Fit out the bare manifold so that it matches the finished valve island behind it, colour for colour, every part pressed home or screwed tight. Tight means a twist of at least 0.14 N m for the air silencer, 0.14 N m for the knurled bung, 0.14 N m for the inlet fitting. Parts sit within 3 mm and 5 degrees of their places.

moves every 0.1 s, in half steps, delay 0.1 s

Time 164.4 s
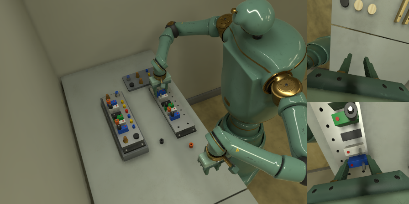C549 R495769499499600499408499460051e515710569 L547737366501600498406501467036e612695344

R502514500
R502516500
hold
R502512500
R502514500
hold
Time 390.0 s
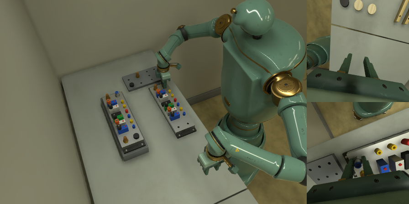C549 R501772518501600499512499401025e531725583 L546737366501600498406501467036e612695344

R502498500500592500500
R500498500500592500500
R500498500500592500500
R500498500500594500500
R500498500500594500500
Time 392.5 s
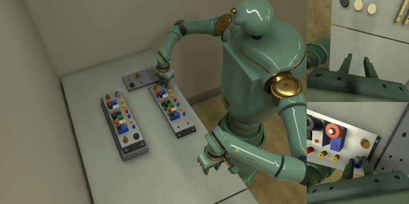C549 R499772518499600500419499559025e528718585 L546738366501600498406501467036e612695344

R502498500500502500500
hold
hold
R502498500500510500500
R502498500500518500500
R502498500500514500500
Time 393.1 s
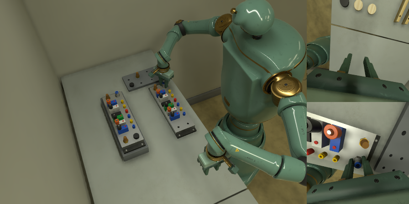C549 R499772518499600501421499562025e528718585 L546738366501600498406501467036e612695344

hold
hold
R502498500500510500500
R502498500500518500500e502504500
R502498500500514500500
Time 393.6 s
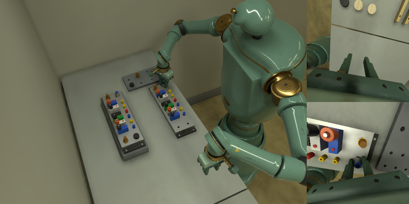C549 R499772518499600501428499570025e528718585 L546738366501600498406501467036e612695344

hold
hold
R502498500500512500500
R502498502500520500500
hold
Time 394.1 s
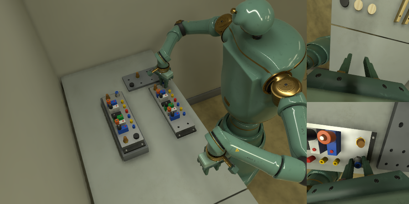C549 R499772518499600501435499576025e528718585 L546738366501600498406501467036e612695344

R502498500500506500500
hold
hold
R502498502500510500500
R502498502500518500500
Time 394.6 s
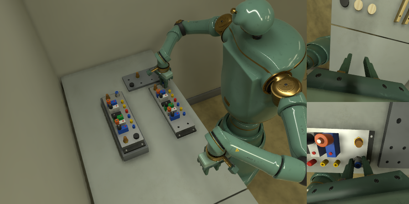C549 R499772518499600501438499579025e528718585 L546738366501600498406501467036e612695344

R502498502500516500500
hold
hold
R500498500500510500500
R500498500500518500500
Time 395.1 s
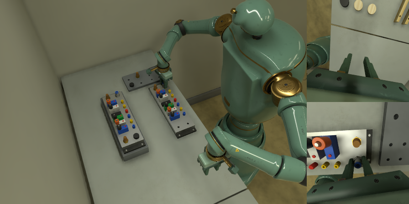C549 R499772518499600501445499584025e528717585 L546738366501600498406501467036e612695344

R500498500500516500500
hold
hold
R502498502500512500500
R502498502500520500500
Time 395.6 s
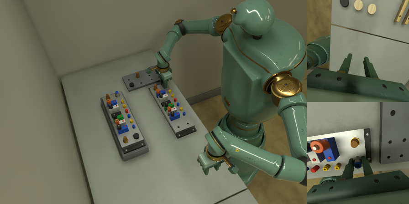C549 R499772519499600501453499588025e528717585 L546738366501600498406501467036e612695344

hold
R500498500500506500500
hold
hold
R500498500500512500500
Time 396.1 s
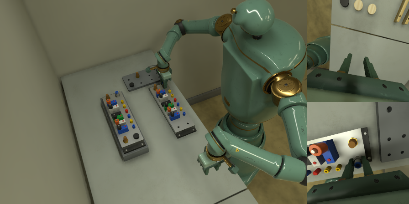C549 R499772519499600501460499591025e528717585 L546738366501600498406501467036e612695344

R500496500500520502500
R500496500500516502500
hold
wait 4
R502494502
hold
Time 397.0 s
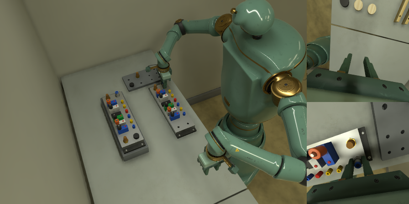C549 R499772519499600501468499595025e528717585 L546738366501600498406501467036e612695344

hold
hold
R502494500500518500500
R502494502500532500500
R500494500500540500500
R500496500500542500500
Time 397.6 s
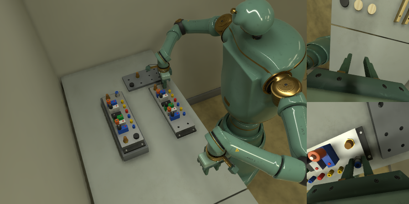C549 R499772519499600501481499598025e528716585 L546738366501600498406501467036e612695344

R500496500500540500500
R502496502500536500500
R502496500500524500500
R500496500500512500500
hold
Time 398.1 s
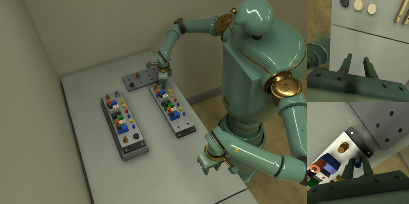C549 R499772519499600501509499600025e527715585 L546738366501600498406501467036e612695344

hold
R500496500500502500514
R500496502500502500511
hold
R502500500
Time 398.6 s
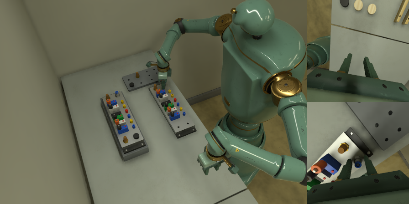C549 R499772519500600501510499600036e527715585 L546737366501600498406501467036e612695344

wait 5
R502502500
hold
hold
hold
R502492502
R502484502
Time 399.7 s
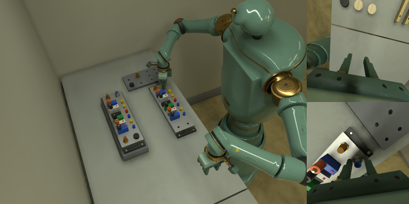C549 R499772519500600501510499599036e527715586 L546738366501600498406501467036e612695344

R500470500
R500462500500498500500
R502460502500490500500
R502464502500480500500
R498472502500470500500
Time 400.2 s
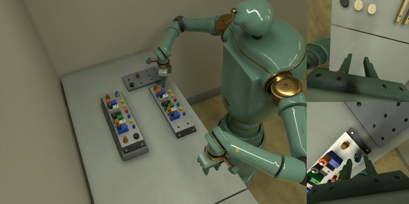C549 R499764519499600501505499600036e526711586 L546738366501600498406501467036e612695344

R494480504500464500500
R490486506500462500500e502504500
R490488508500462500500
R488490507500462500500
R486490509500462500500
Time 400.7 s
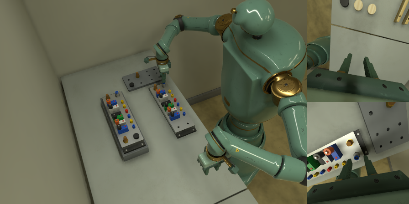C549 R497759520499600501473499596036e526710587 L546737366501600498406501467036e612695344

R484492509500462500500
R486494511500462500500
R486494509500462500500
R484494509500462502500
R486496509500462502500
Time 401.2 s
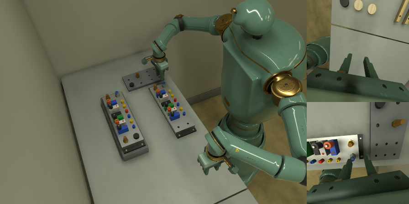C549 R493757522499600500441499581036e526710587 L546738366501600498406501467036e612695344

R488498511502464500500
R486498511502464500500
R484498509500462500500
R484498509500462500500
R484498509500462500500e502512496
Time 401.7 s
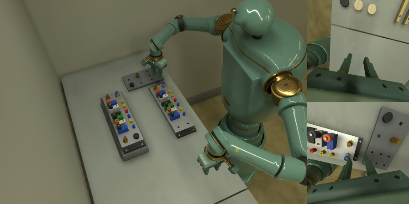C549 R489757525499600500417499556036e527711587 L546738366501600498406501467036e612695344

R484498509500462500500e502514496
R484500511500462500500
R486500511500462502500
R488502511500462502500
R486500511500462500500
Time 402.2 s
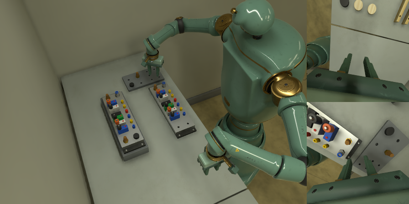C549 R485757527499600499404499528036e527713586 L546738366501600498406501467036e612695344

R484500511500462500500
R484500511500464502500
R486500511500464502500
R486500511502462500500
R484500511502462500500
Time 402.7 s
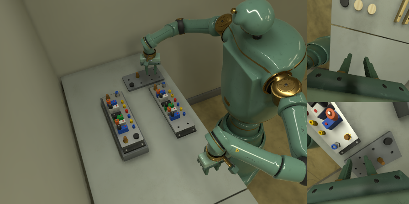C549 R481757530499600499400499490036e527715585 L546737366501600498406501467036e612695344

R484500511500462500500
R486498509500462500500e500514492
R486498509500462502500
R484500509500462502500
R484500511500462500500
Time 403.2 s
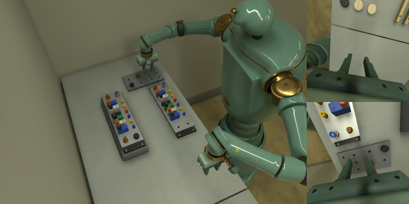C549 R477757532499600499410499456036e527718583 L546738366501600498406501467036e612695344

R486498511500462500500
R486498509500462500500
R486500509500464502500
R486500511500464502500
R486500511500462500500
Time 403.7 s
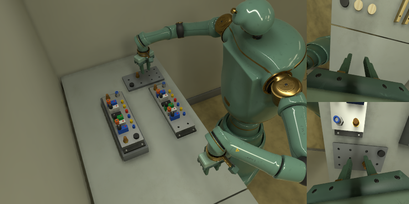C549 R473758535499600498430498429036e526720581 L546738366501600498406501467036e612695344

R484502509502462500500
R484502509502462500500e497514486
R486502511500462500500e499516486
R486500511500462500500
R486500511500462502500
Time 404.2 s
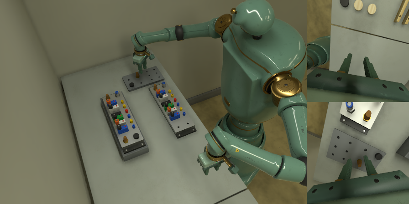C549 R469758538501600498459499409036e525722578 L546738366501600498406501467036e612695344

R486502509500462502500
R486502509500462500500
R486500509500462500500e494494496
R486500509500462502500e496494498
R486500511500464502500e496502494
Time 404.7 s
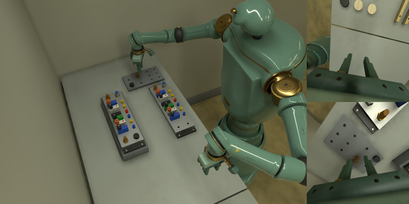C549 R465759541501600499493499400036e525723576 L546738366501600498406501467036e612695344

R486504511500464500500
R484506511500462500500
R486506511500462502500
R490510508500464502500
R492516506502470500500
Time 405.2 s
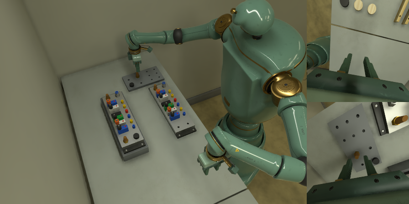C549 R461760544501600498527498404036e524725573 L546738366501600498406501467036e612695344

R494522502502478500500
R498522502500488500500
R502516502
R502508500
hold
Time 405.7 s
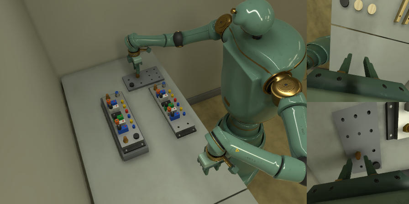C549 R460765545501600499540498408036e524728571 L546737366501600498406501467036e612695344

hold
hold
R502504500
R502512500
R500518500
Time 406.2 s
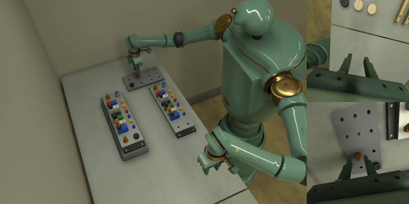C549 R460766544501600499539499408036e525729571 L546738366501600498406501467036e612695344

R500520500
R500522502
R500524500
R500524500e508516488
R500522500
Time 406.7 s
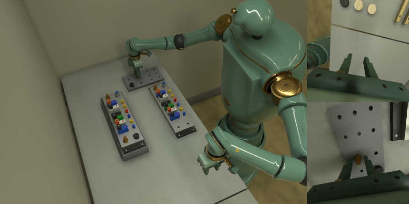C549 R460772544501600499539498408036e526732569 L546737366501600498406501467036e612695344

R502520500
R502514500
R502508500
hold
hold
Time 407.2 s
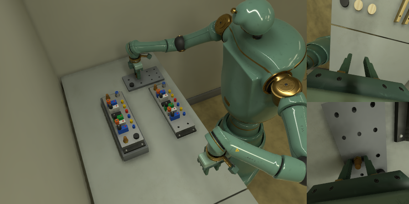C549 R460776544501600499539498408036e527733568 L546738366501600498406501467036e612695344

hold
R500500500500500500464
hold
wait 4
R500492500
R502482500
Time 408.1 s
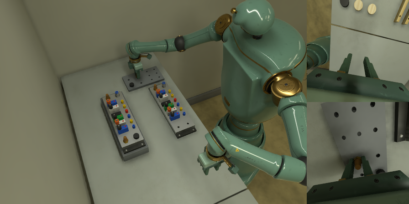C549 R460776544501600499539498408024e527733568 L546738366501600498406501467036e612695344

R502470500
R500462500
R500452500
R500440500
R500426498500498500500e483454525
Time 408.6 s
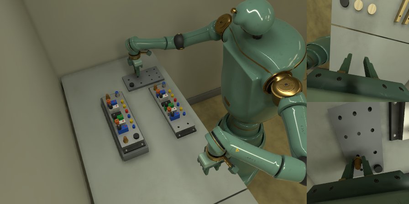C549 R460767544501600499539499408024e524728570 L546738366501600498406501467036e612695344

R504420494500494500500e481440531
R517428469500486500500e483440529
R532444441500480500500e485454515
R547468420500476498500e488470504 L502500500
R554488412498474498500e488482494
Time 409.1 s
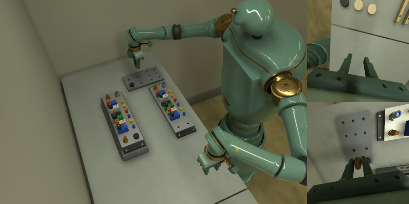C549 R463751538500600500547500412024e521717575 L546738366501600498406501467036e612695344

R556500406498472498500
R556502406498472498500
R554500406498474498500
R552498408500474500500
R554498406500472500500
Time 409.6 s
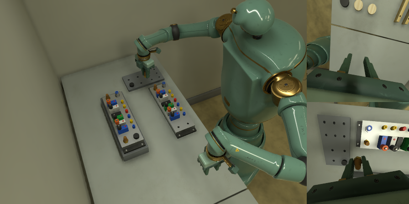C549 R477749515501600500567499426024e517715570 L546738366501600498406501467036e612695344

R556498406498474500500
R556500406498474500500
R554500408500474500500
R556500406500474500500
R556500408498474500500
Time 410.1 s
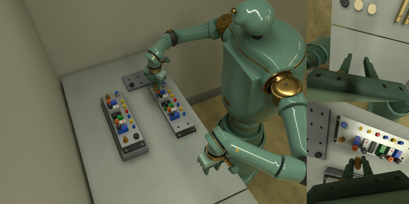C549 R493749488501600501584500446024e511716552 L546738366501600498406501467036e612695344

R556498408498474498500
R554496408500474498500
R552498408500474500500
R552502408498474500500
R552504410498474500500e507496418
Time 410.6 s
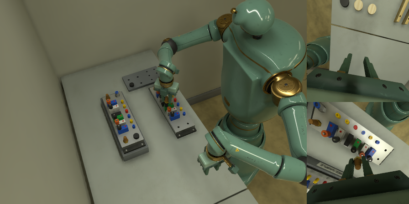C549 R507750464501600501594499467024e509715530 L546738366501600498406501467036e612695344

R552508414498474500500e511498420
R543522428498476502500e523518431
R532540445498480500500
R519554469498486500500
R508558488
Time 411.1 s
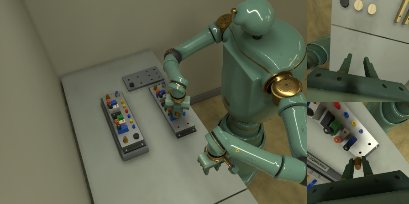C549 R517756445501600501599499488024e515720514 L547738366501600498406501467036e612695344

R500552500
R500542502
R502528502
R500518502
R500508502
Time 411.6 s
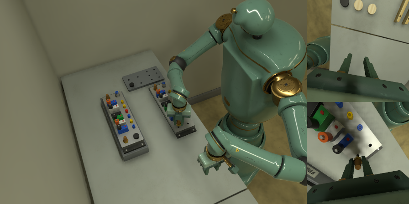C549 R518767445501600500599499489024e519728515 L546738366501600498406501467036e612695344

R500502502
hold
hold
R502500500
R502502500
R502504502
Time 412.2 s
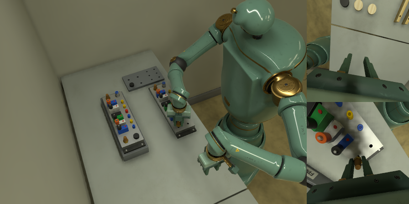C549 R518768445501600500599499489024e520729515 L546738366501600498406501467036e612695344

R502504502
R502504502
hold
R502502502
R500502502
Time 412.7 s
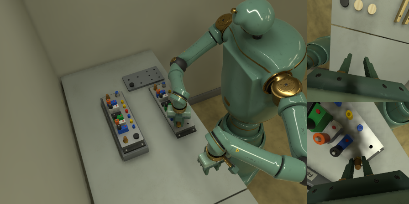C549 R518769445501600500599499489024e520730515 L546738366501600498406501467036e612695344

R500504500
R500504500
R502504498
R502504500
hold
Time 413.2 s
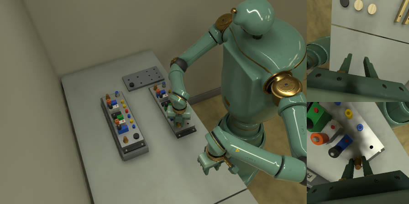C549 R518770445501600500599499489024e521730515 L546738366501600498406501467036e612695344

R500502500
R500502500
R500502500
R502502500
R502504500
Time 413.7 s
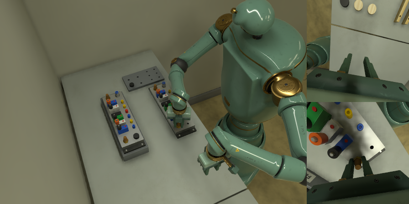C549 R518771445501600500599499489024e521731515 L546738366501600498406501467036e612695344

hold
hold
R502500500500514500500
R502500500500532500500e500502500
R502500500500554500500
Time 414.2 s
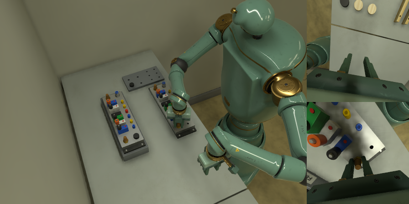C549 R518771445501600500598499482024e521731515 L546738366501600498406501467036e612695344

R502500500500570500500
R502500500500584500500
R502500500500592500500e492490502
R502502500500596500500
R502502500500598500500
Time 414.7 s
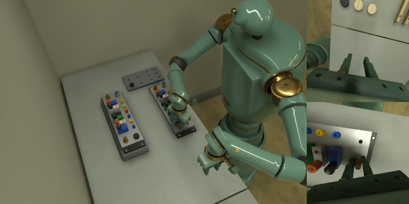C549 R518772444501600499557499418024e519728516 L546738366501600498406501467036e612695344

R502502500500598500500
R502502500500596500500e494490502
R502502500500596500500
R500502500500598500500
R500502500500598500500
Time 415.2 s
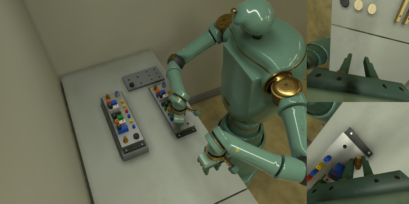C549 R518772444500600499472499404024e516724516 L546738366501600498406501467036e612695344

R502502500500596500500e494490502
R502502502500596500500
R502502502500598500500
R502502502500598500500
R502502500500596500500e496490502
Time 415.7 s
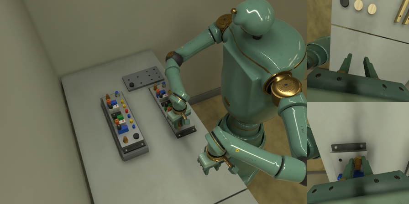C549 R517772443499600499412499452024e515721516 L547738366501600498406501467036e612695344

R502502500500598500500
R502502500500598500500
R502502500500596500500
R502502500500596500500e494490502
R502502500500598500500
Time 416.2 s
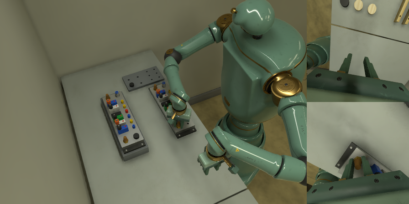C549 R516772444499600500411499545024e512716516 L546738366501600498406501467036e612695344

R502502500500596500500
R502502500500596500500
R502502500500596500500
R502502500500596500500e498490500
R502500500500596500500
